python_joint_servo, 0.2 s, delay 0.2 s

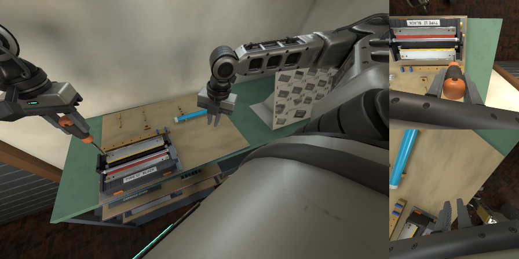R joints 104 79 -112 133 86 -82 113, 311 -293 149, 1 0 -100, -86 -50 -1, 13. L joints 113 20 -113 86 -67 78 31, 473 73 227, -1 1 -100, 48 88 0, 33. Torso joints 473. Base. Head -38 51. Camera 100 -46 500, 50 -38 -78, -61 -79 0
right.servo_j([1.820, 1.381, -1.956, 2.320, 1.506, -1.431, 1.978])
right.gripper.move(0.013)
left.servo_j([1.974, 0.343, -1.980, 1.508, -1.162, 1.362, 0.539])
left.gripper.move(0.033)
torso.move(0.473)
base.move(0.000, 0.000, 0.000)
head.move(-0.656, 0.894)

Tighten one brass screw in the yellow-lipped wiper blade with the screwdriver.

right.servo_j([1.820, 1.382, -1.956, 2.321, 1.506, -1.431, 1.978])
left.servo_j([2.042, 0.311, -2.081, 1.505, -1.070, 1.289, 1.457])
left.gripper.move(0.000)
